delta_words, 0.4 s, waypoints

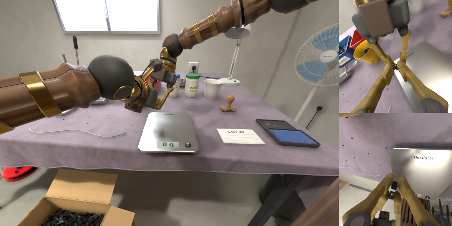R -51 188 405, -30 89 -33, 92 19 -33, 11. L -58 164 379, 18 55 82, 93 19 -33, 9. Camera 1043, 1 48 88, 100 -1 0

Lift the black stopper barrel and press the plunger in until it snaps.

R left 1 close 11 L right 1 down 3 near 1 tipaway 0 close 9
